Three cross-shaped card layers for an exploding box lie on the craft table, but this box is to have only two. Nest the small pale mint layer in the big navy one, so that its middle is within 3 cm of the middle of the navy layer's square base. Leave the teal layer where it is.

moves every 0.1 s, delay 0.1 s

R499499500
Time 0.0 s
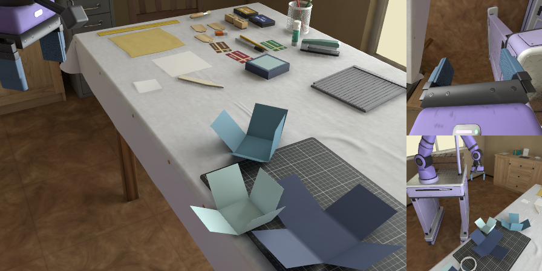C534 R437575404500600499472499404094e397444351

R507503501498498500500
R520510502496495499500
R530517503493491499500
R534519503490489499500
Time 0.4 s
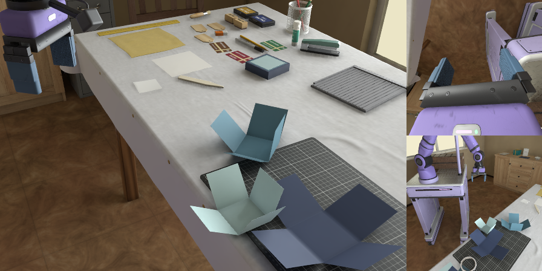C534 R444579405501600493479494403094e402448356

R534519503489487498500
R530518503489487498500
R528517503489487498500
R527516503489487498494
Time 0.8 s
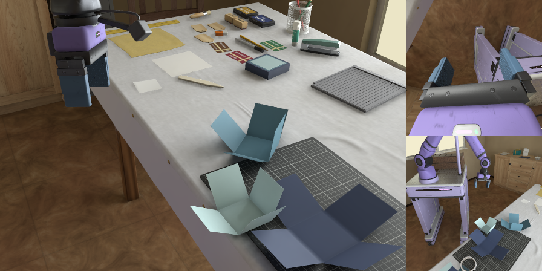C534 R459587406506597477498477403094e410460367

R527515502489487498500
R527516502489487498495
R526517502489487498500
R526517502489487498495
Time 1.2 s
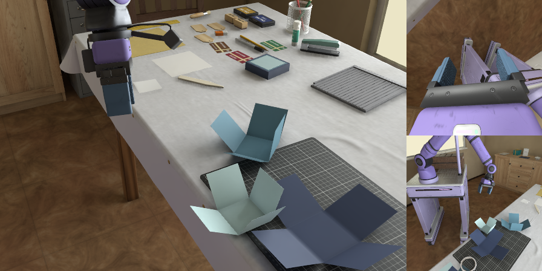C534 R471594407514592463515461409083e415472375

R528518502489486499500
R528519503489487499494
R530522503489487498500
R533526504489487498500
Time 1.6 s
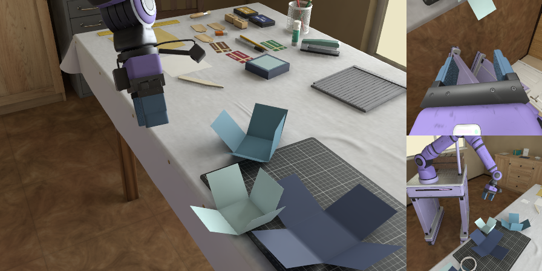C534 R484603409523584451532446422072e419486383

R531525503492490498500
R526523503496494499500
R516514502498497499500
hold
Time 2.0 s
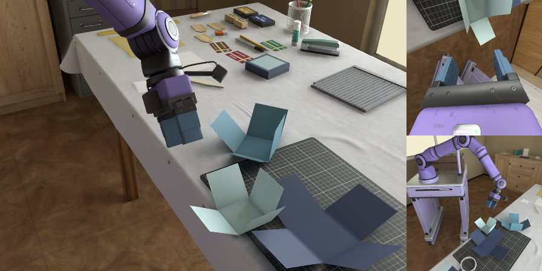C534 R495613410530579447539439431072e425500387

R500499500
hold
hold
hold
hold
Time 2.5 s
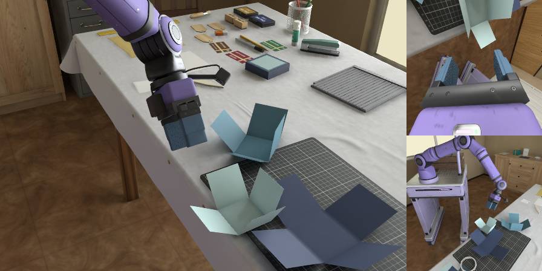C534 R496613410530579447539439431072e425501387

R498497499
hold
hold
hold
R506504501500500500482
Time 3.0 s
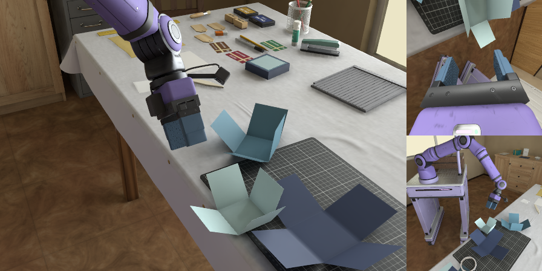C534 R495613410530579447539439431072e425500387

R514511502499500500460
R520516501498500499461
R522519500
R522520497499499499500
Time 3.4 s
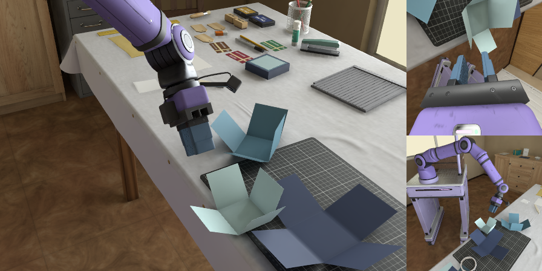C534 R504620411530578445538437432030e430511388

R520519495
R515518493500500499500
R511516492
R507512492
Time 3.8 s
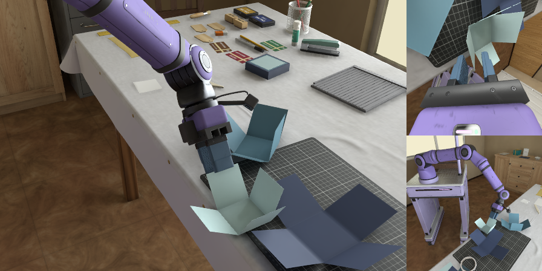C534 R511628408531577445538436433030e434520387

R505508492
R502504495
hold
hold
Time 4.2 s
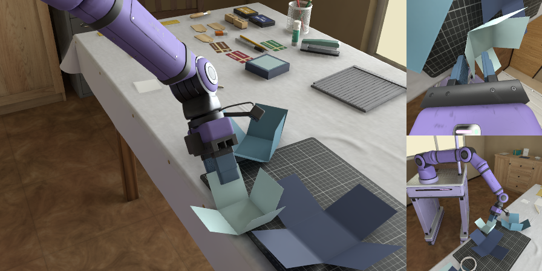C534 R513631406531577445538436433030e436522386

R498499500500500500470
hold
hold
R499498500
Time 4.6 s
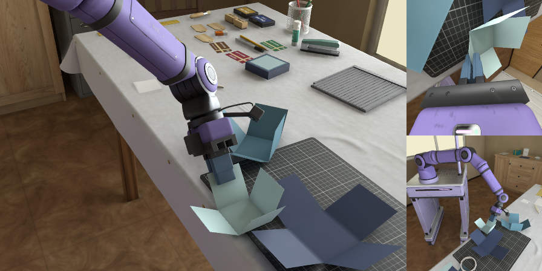C534 R512631406531577445538436433001e436522386

hold
hold
hold
R499486499
R499473499
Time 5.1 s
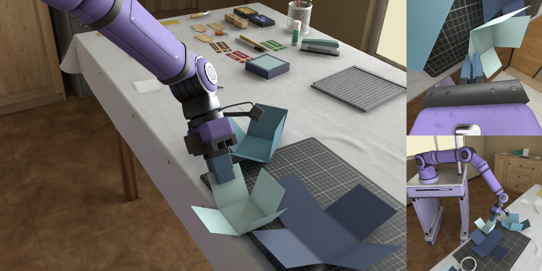C534 R512629406531577445538436433001e435521386

R500462499
R502459499
R505455497501500501500
R510455495502499501500
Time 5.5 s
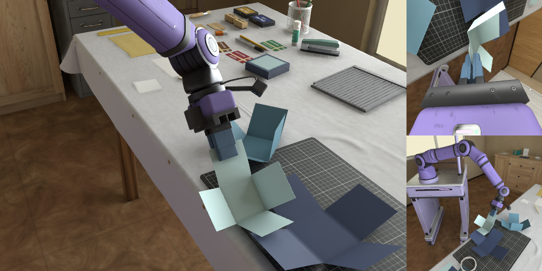C534 R514612406531578445539437432001e434508383

R518460492503498502500
R524466489504498502500
R527476487504499502500
R524486488
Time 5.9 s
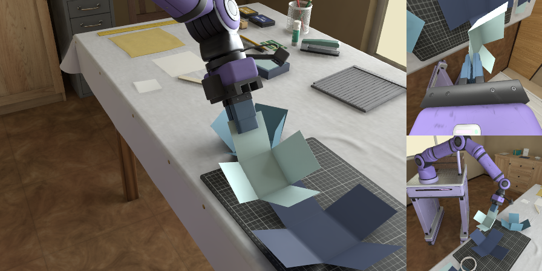C534 R523598402530582450542442430001e438500375

R514494493501500500500
hold
hold
hold
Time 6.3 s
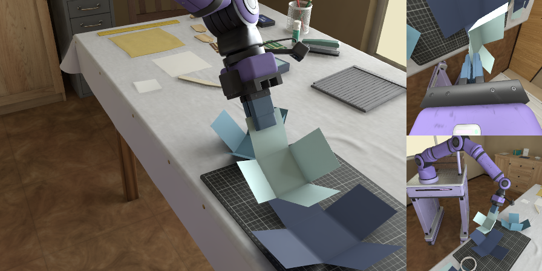C534 R527597400530582451542443430001e440500374

hold
hold
hold
hold
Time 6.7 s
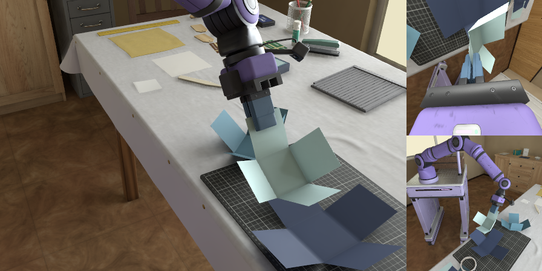C534 R527597400530582451542443430001e440500374

R511498494502500501500
R524500487503500502500
R534506482504500503500
R535514483505500503500
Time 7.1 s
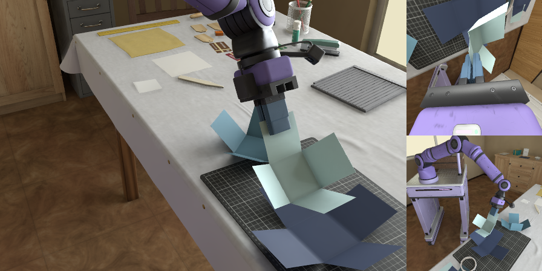C534 R536598396527584454544446428001e446505369

R531528485506500503500
R523539490506500502500
R513543496504500501500
R506542499
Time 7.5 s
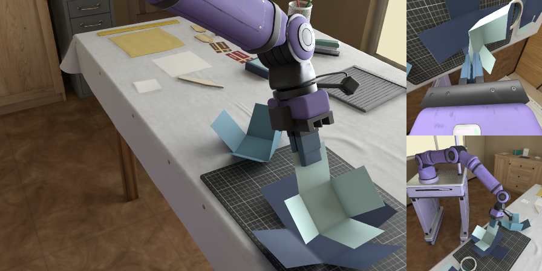C534 R547614392524589460545454424001e455521363

R501535501
R499528501
R498520501
R498514501
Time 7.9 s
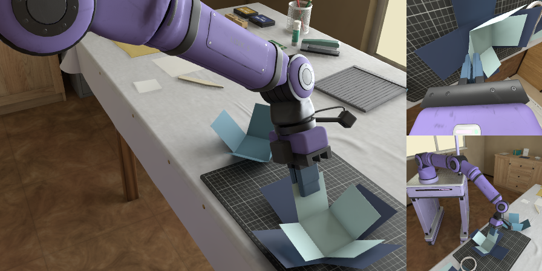C534 R547627392524589460546454424001e457533364

R498507501
R499501500
hold
hold
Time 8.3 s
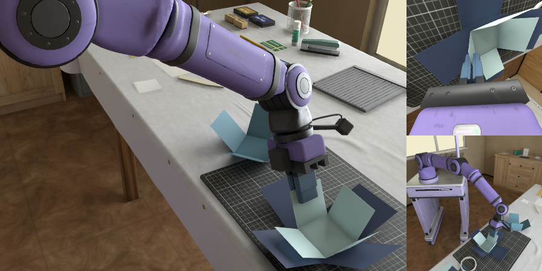C534 R547629392524589460546454424001e457535364

hold
R499498499500500500528
hold
hold
R499499500
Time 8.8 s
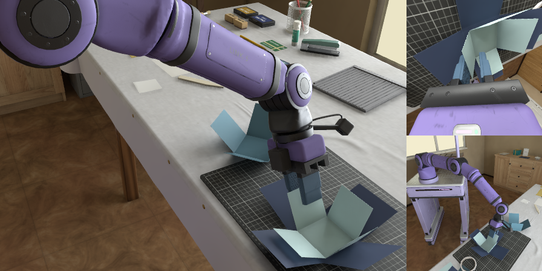C534 R547629392524589460546454424029e457535364

R498496501
R495487504
R493476507500500500517
R490467508
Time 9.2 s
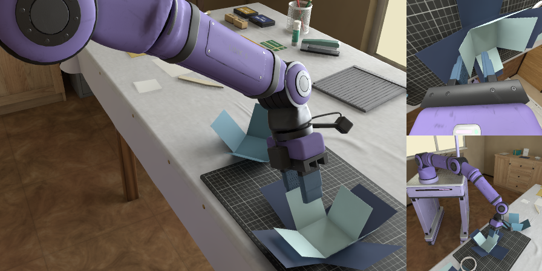C534 R546626394524589460546454424029e456530365

R487463506500500500540
R484459503
R484461499500500500527
R485466496
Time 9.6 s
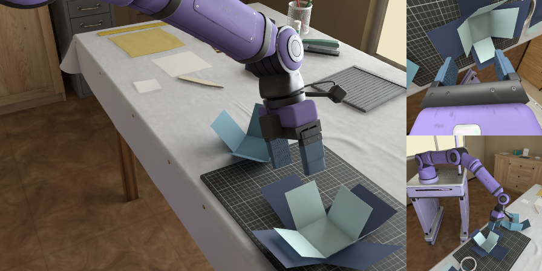C534 R541611396524589460546454424084e451513366

R488475496
R493486497
hold
hold
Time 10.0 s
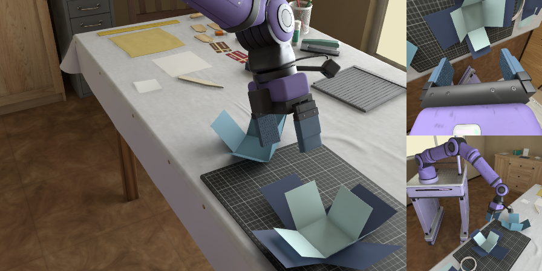C534 R537602394524589460546454424094e449505365

R499498500
hold
hold
hold
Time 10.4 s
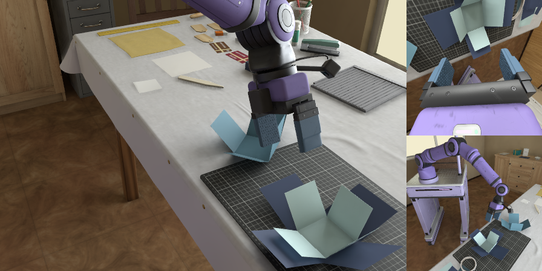C534 R537602394524589460546454424094e449505366

hold
hold
hold
hold
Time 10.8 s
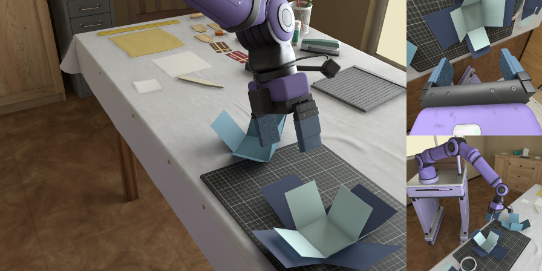C534 R537602394524589460546454424094e449505366

done
